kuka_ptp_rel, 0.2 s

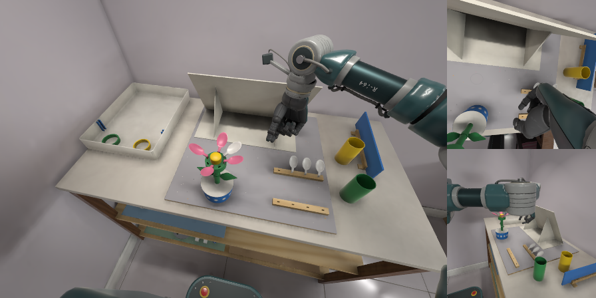R joints 94 33 -88 89 -80 97 -92, 507 -49 190, -61 34 -72, 59 -41 -70, 9, tips 15 29 124, 15 64 126, 6 44 74, -10 41 66, -21 39 60. Torso joints 662. Base. Camera 129 13 578, 62 13 -78, 21 -98 0

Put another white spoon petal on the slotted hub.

PTP_REL {A1 -2.09, A2 1.28, A3 -1.18, A4 -2.55, A5 -4.73, A6 -2.65, A7 -13.35}
GRIP(9.3)
